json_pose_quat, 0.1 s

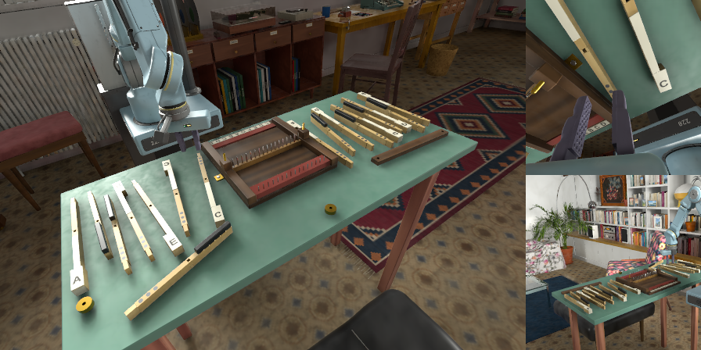R 469 -10 109, -1 0 -100, -45 -89 1, 27. Base. Camera 1092 -132 479, -68 37 -63, 53 84 -8
{"arm": {"position": [0.469, -0.010, 0.109], "rotation": [0.003, 0.973, -0.229, -0.006], "gripper": 0.027}, "base": [0.000, 0.000, 0.000]}

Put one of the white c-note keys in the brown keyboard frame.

{"arm": {"position": [0.471, -0.007, 0.076], "rotation": [0.000, 0.991, -0.131, -0.005]}}
